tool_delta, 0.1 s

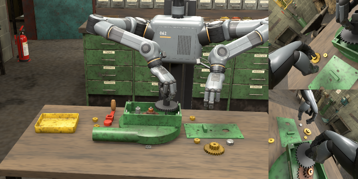R 143 590 1366, 0 100 0, 63 0 -78, 19, tips 16 30 123, 25 65 125, 6 65 125, -14 42 56. L 321 608 1321, 0 100 0, 30 0 95, 32, tips 16 -22 123, 26 -71 125, 6 -71 124, -13 -40 66. Base. Camera 763, 0 38 93, 100 0 0

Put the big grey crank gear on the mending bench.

R500499470500500500486t509550468i497469486m500471483r500500500 L500501500500500500499t500500500i500500500m500500500r500499499 B500500500
